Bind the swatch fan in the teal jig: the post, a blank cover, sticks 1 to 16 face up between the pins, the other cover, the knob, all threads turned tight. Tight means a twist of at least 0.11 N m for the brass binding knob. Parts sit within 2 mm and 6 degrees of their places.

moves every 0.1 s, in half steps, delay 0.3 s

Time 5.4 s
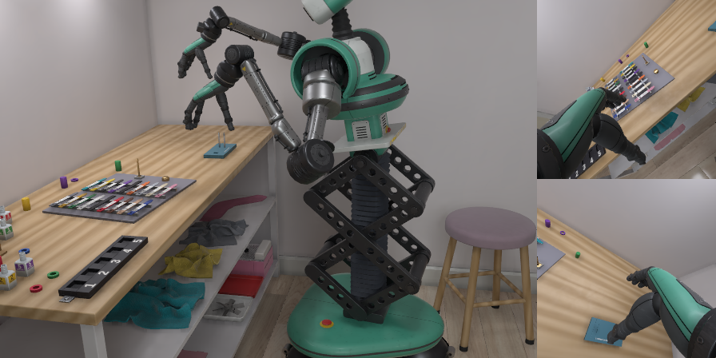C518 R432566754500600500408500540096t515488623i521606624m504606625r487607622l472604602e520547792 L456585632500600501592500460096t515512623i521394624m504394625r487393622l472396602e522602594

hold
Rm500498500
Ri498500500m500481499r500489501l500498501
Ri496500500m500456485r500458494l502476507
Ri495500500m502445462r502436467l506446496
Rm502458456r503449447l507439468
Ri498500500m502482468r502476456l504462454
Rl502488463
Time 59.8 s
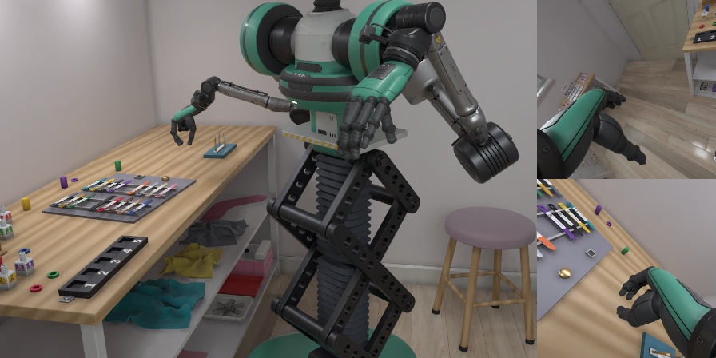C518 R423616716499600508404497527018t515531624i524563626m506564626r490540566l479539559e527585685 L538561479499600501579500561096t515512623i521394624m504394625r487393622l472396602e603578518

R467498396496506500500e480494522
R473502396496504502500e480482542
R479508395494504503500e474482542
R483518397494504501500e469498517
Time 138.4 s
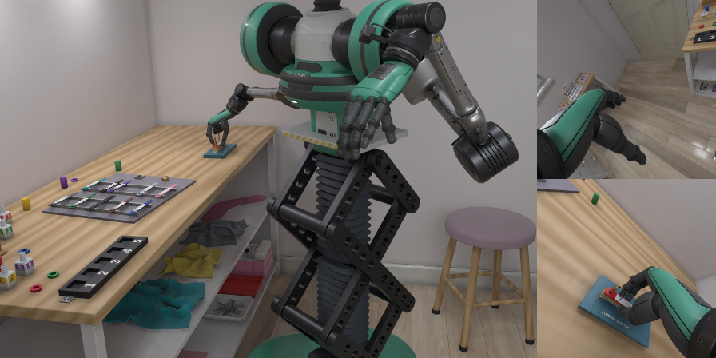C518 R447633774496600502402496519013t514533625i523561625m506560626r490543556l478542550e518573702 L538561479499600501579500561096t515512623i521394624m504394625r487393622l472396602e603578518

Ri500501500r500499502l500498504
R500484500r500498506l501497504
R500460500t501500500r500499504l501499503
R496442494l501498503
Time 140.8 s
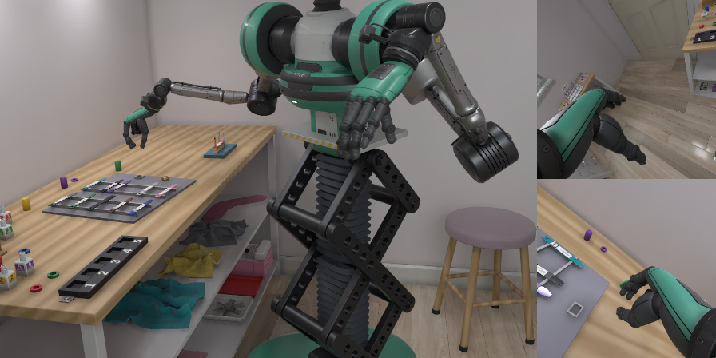C518 R382617714497600502404497528021t515529624i523565626m506565626r490540566l478539560e492578701 L538561479499600501579500561096t515512623i521394624m504394625r487393622l472396602e603578518

R532498409498504500500e519518486
R555502415
R569504420500502500500
R576508421500504498500
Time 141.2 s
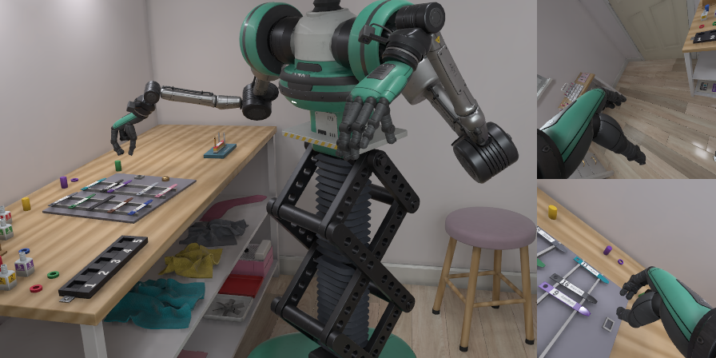C518 R380617692497600502405496530021t515529624i523565626m506565626r490540566l478539560e487581698 L538561479499600501579500561096t515512623i521394624m504394625r487393622l472396602e603578518

R576514421
R576522421498502498500e555512481
R576528423e555510481
R572532428500502500500e550510480
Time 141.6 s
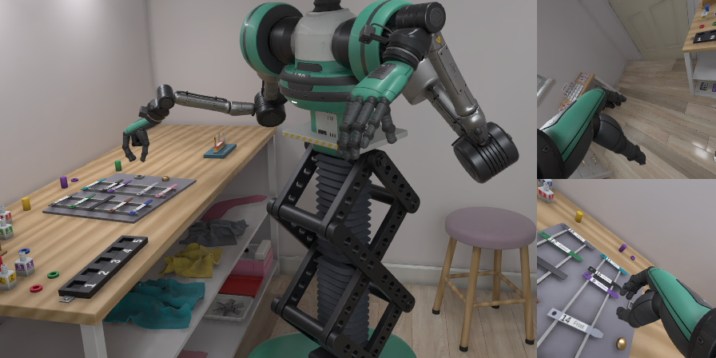C518 R394618675496600502406496533021t515529624i523565626m506565626r490540566l478539560e497586694 L538561479499600501579500561096t515512623i521394624m504394625r487393622l472396602e603578518

R565534434e544510478
R548532450e534506481
R529530469e523502488
R515524487
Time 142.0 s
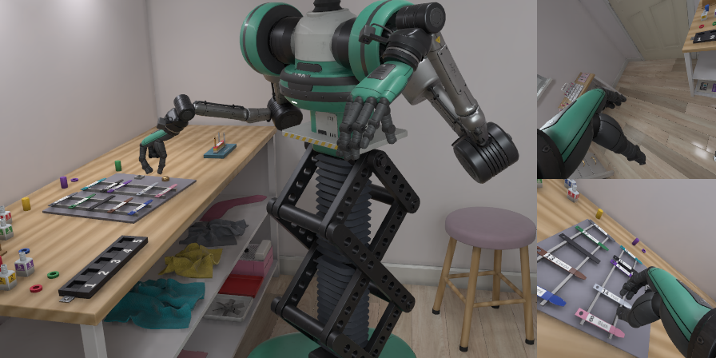C518 R410624659496600502406496535021t515529624i523565626m506565626r490540566l478539560e509588689 L538561479499600501579500561096t515512623i521394624m504394625r487393622l472396602e603578518

R506514496
R500506500
R500502500
hold
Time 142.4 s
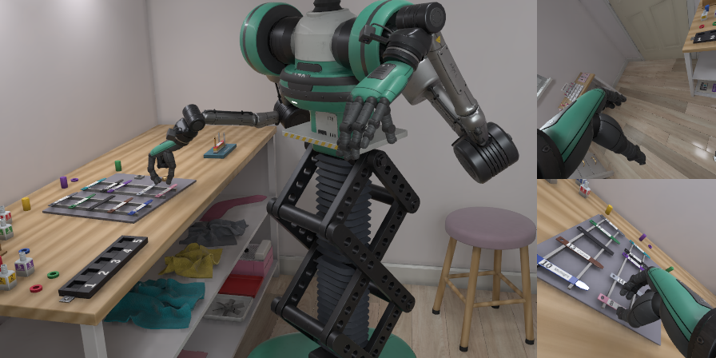C518 R416629653496600502406496535021t515529624i523565626m506565626r490540566l478539560e515589687 L538561479499600501579500561096t515512623i521394624m504394625r487393622l472396602e603578518

hold
R500502500
R500508500
R500514500
R500522500500502500500
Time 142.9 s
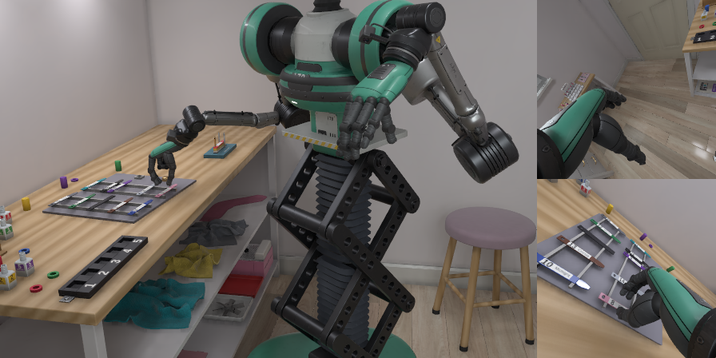C518 R416630653497600501406496535021t515529624i523565626m506565626r490540566l478539560e515589686 L538561479499600501579500561096t515512623i521394624m504394625r487393622l472396602e603578518

R500528500
R500526500
R500518502
R500510502
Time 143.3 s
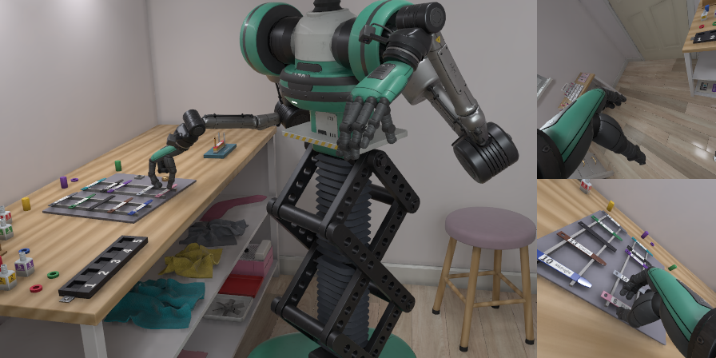C518 R416634653497600502407496535021t515529624i523565626m506565626r490540566l478539560e515589686 L538561479499600501579500561096t515512623i521394624m504394625r487393622l472396602e603578518

R500506500
hold
Rt500503500i500495500m500496500
Rt500505500i500493500m500494500
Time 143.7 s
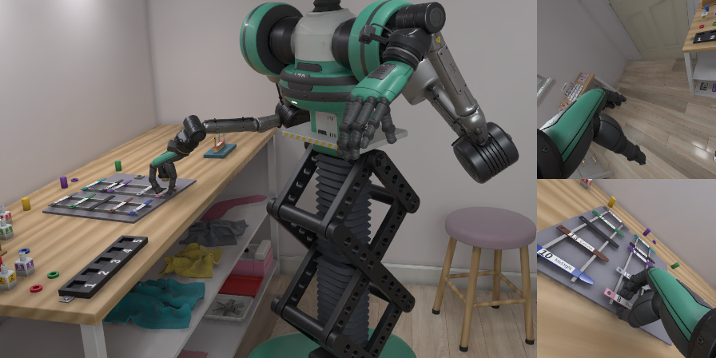C518 R416637653497600501407496536021t515529624i523565626m506565626r490540566l478539560e516590685 L538561479499600501579500561096t515512623i521394624m504394625r487393622l472396602e603578518

Rt500505500i500493499m500494499
Rt500505500i500493499m500494499
Rt500500499i500498500m500497500
Rt501507498i500496499m500497499
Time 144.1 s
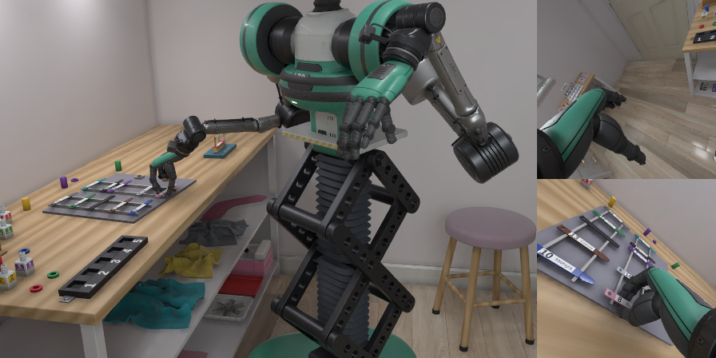C518 R416637653497600502407496536013t515532625i523560626m506561626r490540566l478539560e516590685 L538561479499600501579500561096t515512623i521394624m504394625r487393622l472396602e603578518

Rt501514495i499494497m500495497r500500497l501500497
R500498500t502519494i498491497m499493496
R500488500i498492497r500500497
R498476502r500500497l501501498
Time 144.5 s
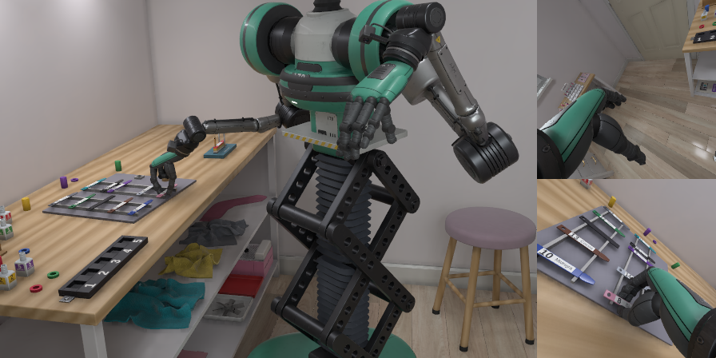C518 R416637653497600501407496536011t515532624i524557626m506558626r490540566l478539559e516590685 L538561479499600501579500561096t515512623i521394624m504394625r487393622l472396602e603578518

R495456510i499491496l501501498
R486438521r500500497l500500498e482492520
R472434543r500500497l500500498e472488526
R457440566e466486529
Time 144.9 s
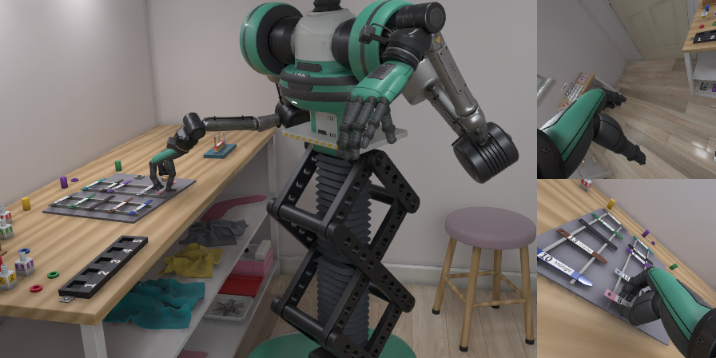C518 R416634653497600502407496536009t515534624i523557626m506558625r490540562l479540556e516590685 L538561479499600501579500561096t515512623i521394624m504394625r487393622l472396602e603578518

R447452579r500501497l500501498e464486529
R443462585500498500500
R441468587
R441476589i498491497r500501499l500501499
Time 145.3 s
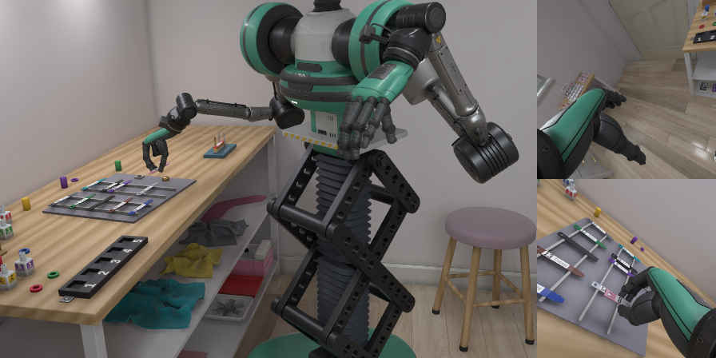C518 R409621664497600501407496535009t515534624i524557625m506558625r490540559l479540553e511587690 L538561479499600501579500561096t515512623i521394624m504394625r487393622l472396602e603578518

R446486591
R454492596500498500500
R475496603r499501499l500500499e492476523
R499498604e512476523
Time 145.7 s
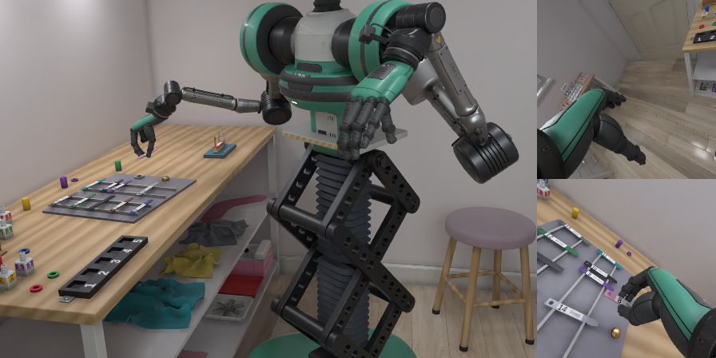C518 R396615683497600501406497534009t515534624i524557625m506558625r490541557l478541552e502584695 L538561479499600501579500561096t515512623i521394624m504394625r487393622l472396602e603578518

R521500605502498502500
R537500601
R549500598
R556502594500498500500
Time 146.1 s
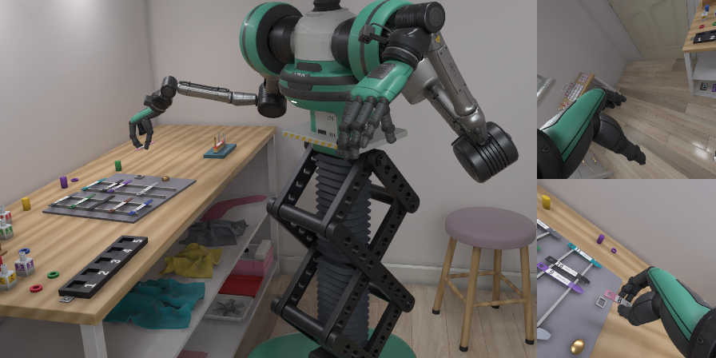C518 R392614704497600501406497533009t515534624i524557625m506558625r490542556l478542551e500580700 L538561479499600501579500561096t515512623i521394624m504394625r487393622l472396602e603578518

R562500589
R566500587
R570500586
R571500584500498500500
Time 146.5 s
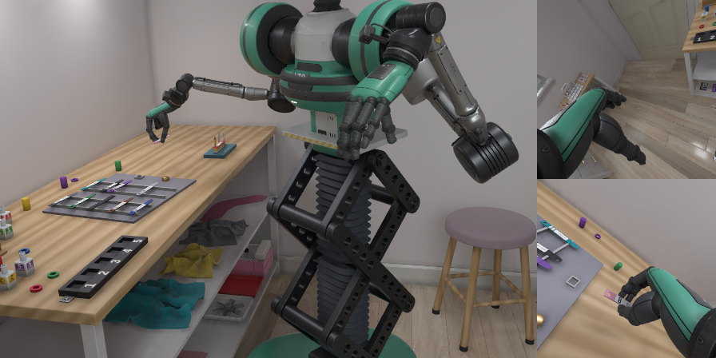C518 R403614725497600501405497531009t515534624i524557625m506558625r490542556l478541551e509577702 L538561479499600501579500561096t515512623i521394624m504394625r487393622l472396602e603578518

R571500580
R573500580
R573500580
R573500580502498500500
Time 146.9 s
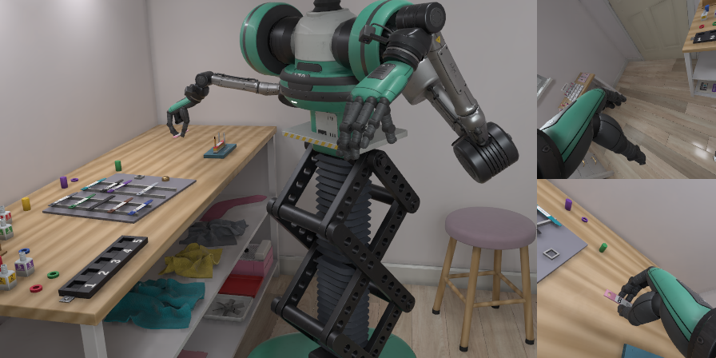C518 R418614743497600501405497530009t515534624i524557625m506558625r490542556l478541551e518573703 L538561479499600501579500561096t515512623i521394624m504394625r487393622l472396602e603578518

R573504580
R569506576
R555510561
R542512547500500498500
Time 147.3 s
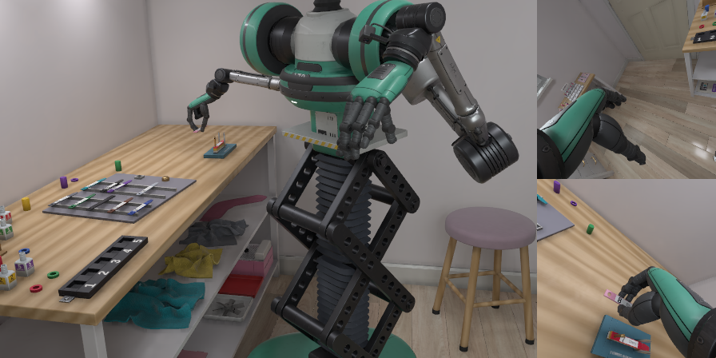C518 R433614761496600501405496529009t515534624i524557625m506558625r490542556l478541551e524570703 L538561479499600501579500561096t515512623i521394624m504394625r487393622l472396602e603578518

R527510530
R513506515
R506502505
R502500504
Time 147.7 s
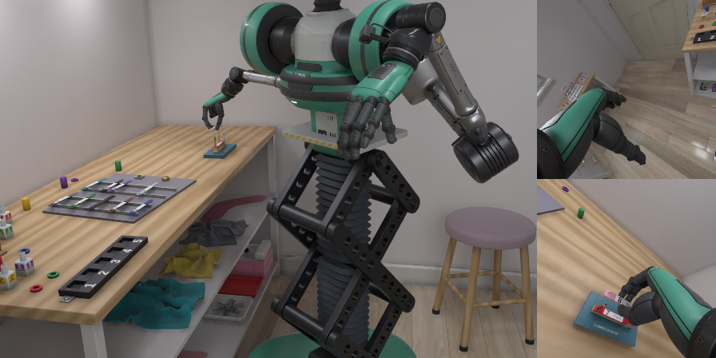C518 R444617773497600501404497529009t515534624i524557625m506558625r490542556l478541551e524568704 L538561479499600501579500561096t515512623i521394624m504394625r487393622l472396602e603578518

hold
R500500500
hold
hold
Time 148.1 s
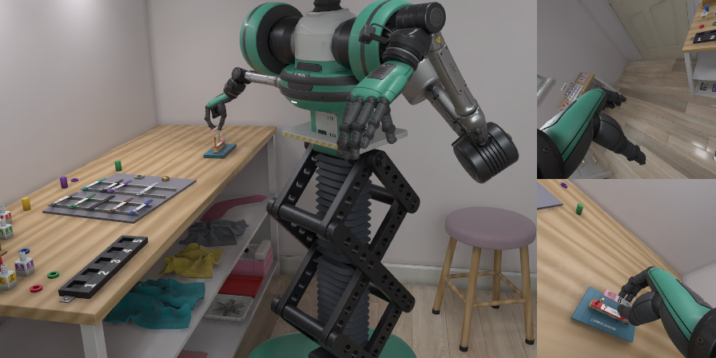C518 R446617774497600501404497529009t515534624i524557625m506558625r490542556l478541551e524567705 L538561479499600501579500561096t515512623i521394624m504394625r487393622l472396602e603578518

R500500498500498500500
R502502498500496500500
R504506498500496500500
R504510500
R502514500500498500500
R500514500
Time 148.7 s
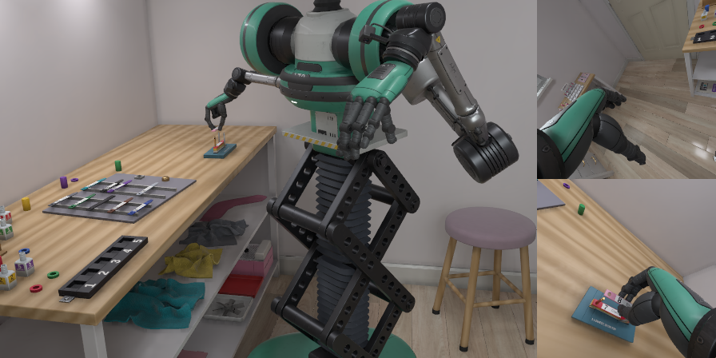C518 R446618774497600501404497528009t515534624i524557625m506558625r490542556l478541551e524567705 L538561479499600501579500561096t515512623i521394624m504394625r487393622l472396602e603578518

R500514500
R500514500
R500512500
R498508500
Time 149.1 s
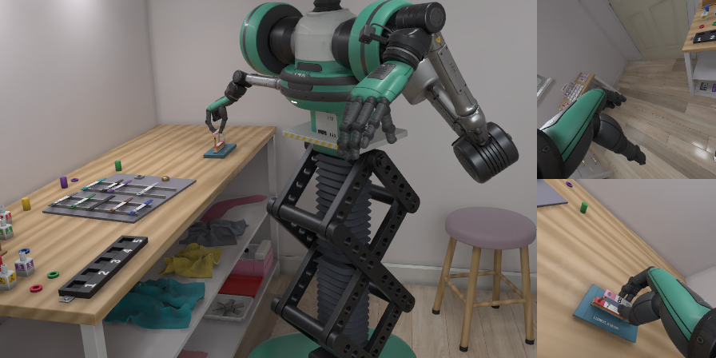C518 R446621774497600501404497527009t515534624i524557625m506558625r490542556l478541551e523568704 L538561479499600501579500561096t515512623i521394624m504394625r487393622l472396602e603578518

R498506500i497490496m500493497r500501500
R500506500
hold
hold
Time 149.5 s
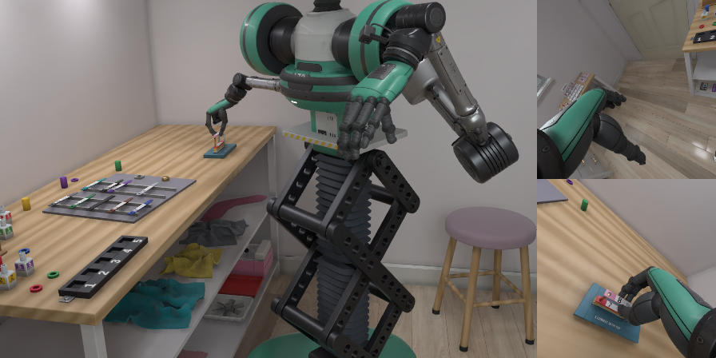C518 R446623774497600501404497527009t515534624i524557625m506558625r490542556l478541551e522569704 L538561479499600501579500561096t515512623i521394624m504394625r487393622l472396602e603578518

hold
R500502500
R500504500
R500506500
R500506500
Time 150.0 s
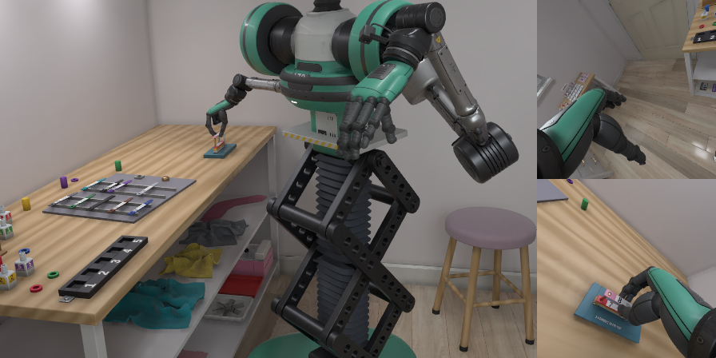C518 R446624774497600501404497527009t515534624i522557625m506558625r490543556l478541551e522570704 L538561479499600501579500561096t515512623i521394624m504394625r487393622l472396602e603578518

R500504500
R498504500
R498504500
R500504500
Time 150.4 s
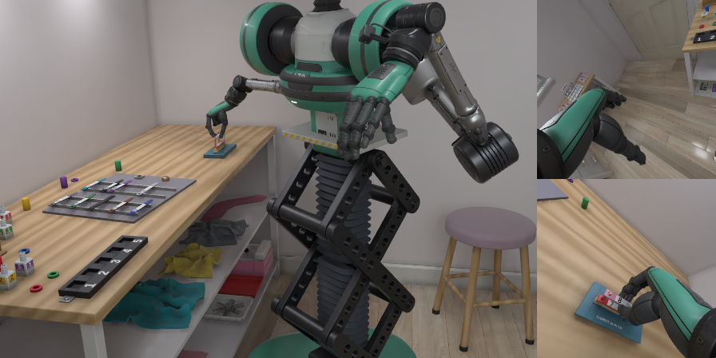C518 R446625774497600501404497527009t515534624i522557625m506558625r490543556l478541551e522570704 L538561479499600501579500561096t515512623i521394624m504394625r487393622l472396602e603578518

hold
hold
hold
R500506500
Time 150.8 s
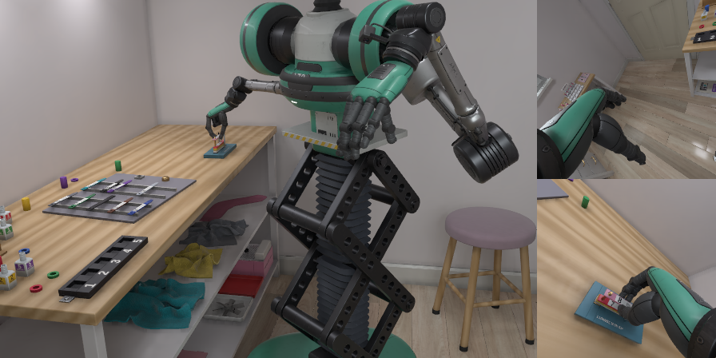C518 R446626774497600501404497527009t515534624i522557625m506558625r490543556l478541551e521570704 L538561479499600501579500561096t515512623i521394624m504394625r487393622l472396602e603578518

R500512500
R500520500
R500526500
R500524500i499491497m500493497
R500516500t501513496i500493498m500495498
